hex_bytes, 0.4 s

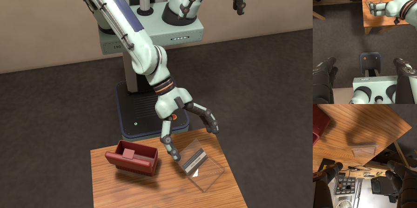R 110 655 397, 48 70 -53, 79 -8 61, 123, tips 0 -74 177, 15 73 178, -15 71 178. L 166 401 707, 0 100 0, -98 0 -22, 152, tips 0 92 177, 15 -91 178, -15 -91 178. Camera 1673, 0 77 64, 100 1 0

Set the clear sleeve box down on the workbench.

7F680B7A58008008003118008008008008008008008008007FF7FF8008008007FF000800800800800800800800800800
